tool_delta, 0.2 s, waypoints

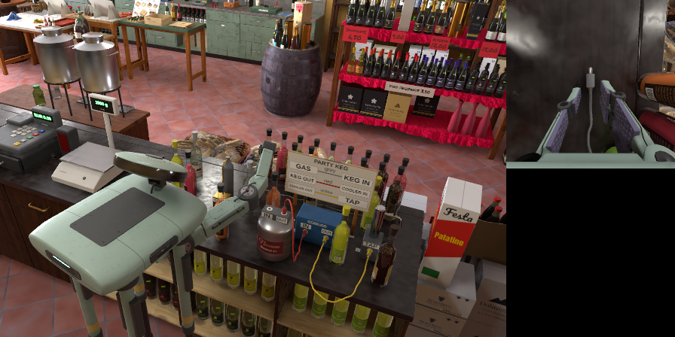R 65 1235 1827, -18 95 24, 39 -15 91, 33. Base. Camera 1306, 2 54 84, 100 -3 0

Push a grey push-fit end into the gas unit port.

R499499500 B500500500
